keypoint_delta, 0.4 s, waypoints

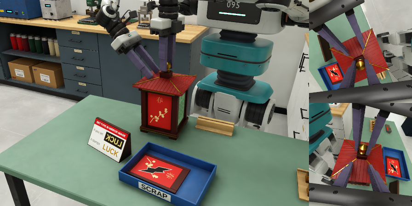R -4 334 891, 65 71 -29, -40 0 -92, 51. L 46 303 870, 0 100 0, 64 0 77, 28. Base. Camera 555, 0 46 89, 100 -1 0

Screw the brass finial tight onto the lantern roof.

R501503500498502500499502500 L500500500489500464511500535 B500500500
